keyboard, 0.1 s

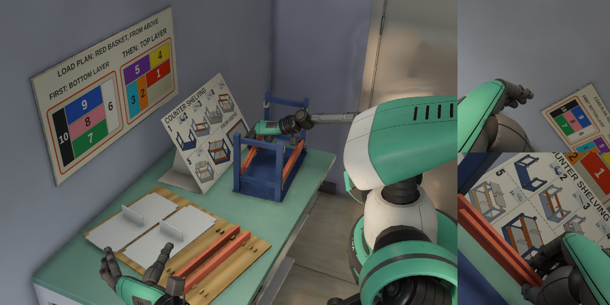R 78 998 1590, -37 90 22, -91 -40 10, 8, tips 15 34 124, 22 59 125, 4 56 125, -12 55 122, -27 56 110. L -185 695 735, -7 -5 100, 100 -6 7, 96, tips 15 12 123, 21 -106 124, 4 -106 125, -13 -107 122, -28 -104 102. Base. Camera 1886, -1 54 84, 100 2 0

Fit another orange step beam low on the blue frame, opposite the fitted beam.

R> f4 x8
